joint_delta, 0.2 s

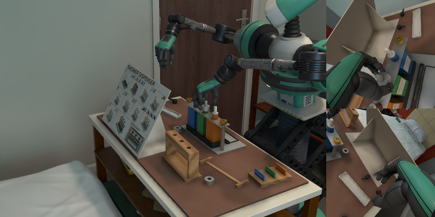R joints -43 80 70 115 101 -75 -13, 420 -389 1056, 0 0 -100, 86 50 0, 37, tips 15 21 124, 24 73 125, 6 73 125, -10 40 67, -21 39 60. L joints 117 33 -106 120 72 -51 52, 431 -42 976, 0 0 -100, -72 69 0, 28, tips 27 -25 124, 23 -70 126, 5 -65 125, -10 -43 56, -22 -42 51. Torso joints 239. Base. Camera 1270 1227 1627, -42 -82 -40, -89 46 -1

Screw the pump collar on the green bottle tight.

R500500500500500500500499t500500500i500500499m500499500r499500500l499500500 L500499500500502499500515t493508500i500492499m501489500r500501502l500502504 B500500500
